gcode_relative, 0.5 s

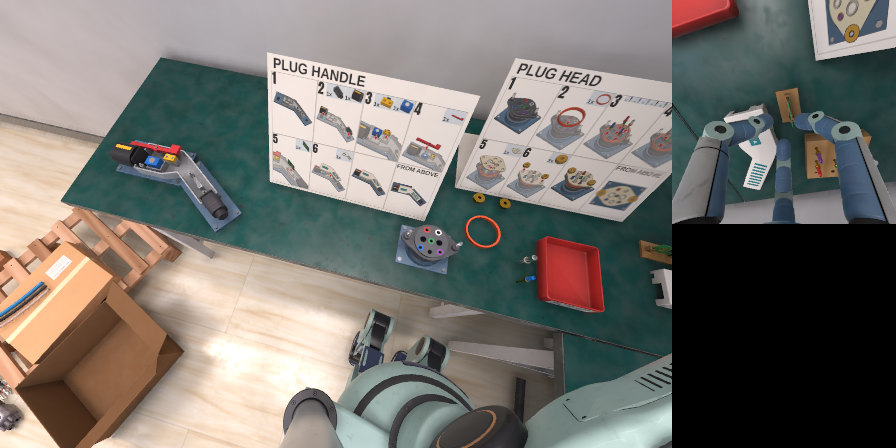R 521 -374 118, 0 1 -100, 85 -53 -1, 30, tips 0 -23 146, 20 11 146, -20 11 146. Base. Camera 28 234 642, 32 16 -93, 45 -90 0

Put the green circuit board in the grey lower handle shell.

G91 G1 X2.8 Y-13.2 Z-25.2 A-0.4 B0.0 C-15.0 S29.8
